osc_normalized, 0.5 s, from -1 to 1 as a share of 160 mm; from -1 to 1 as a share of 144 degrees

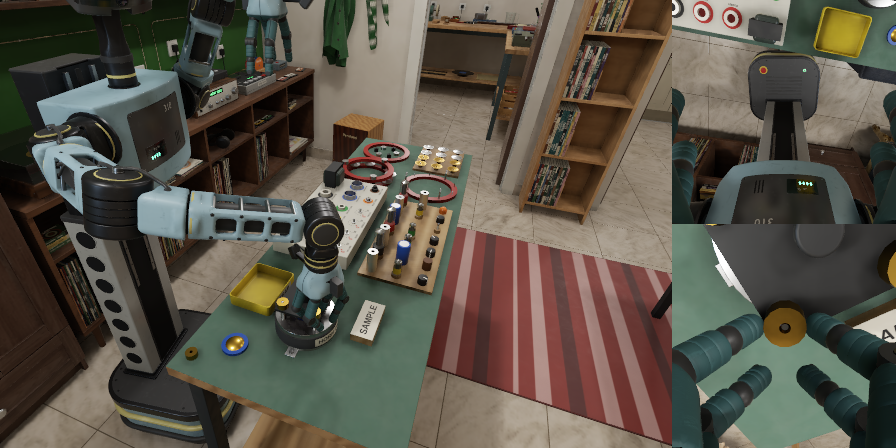R 586 -291 104, 0 0 -100, 61 80 0, 23, tips 18 -19 131, 19 20 131, -19 16 131, -19 -16 131. L 412 0 510, 0 0 -100, 0 -100 0, 112, tips 19 66 131, 19 -66 131, -19 -66 131, -19 66 131. Base. Camera 702 -811 680, -14 82 -56, 98 19 3

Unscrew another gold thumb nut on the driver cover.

[0.000, 0.000, 0.000, 0.000, 0.000, -0.003, 0.95, 0.000, 0.116, -0.049, 0.000, -0.173, -0.083, 0.000, -0.167, -0.082, 0.000, 0.167, -0.082, 0.000, 0.000, 0.000, 0.000, 0.000, 0.000, -1.00, 0.000, 0.000, 0.000, 0.000, 0.000, 0.000, 0.000, 0.000, 0.000, 0.000, 0.000, 0.000, 0.000, 0.000, 0.000]
